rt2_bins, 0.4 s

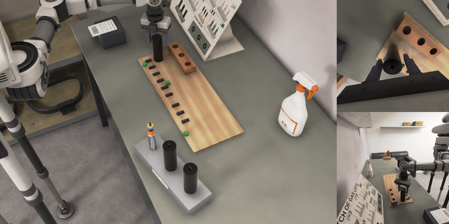R 762 232 107, -1 0 -100, 73 -68 -1, 58. Base. Camera 318 -953 1209, 23 58 -78, 91 -42 -4

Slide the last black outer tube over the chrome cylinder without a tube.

0 128 128 127 128 128 128 214 128 128 128
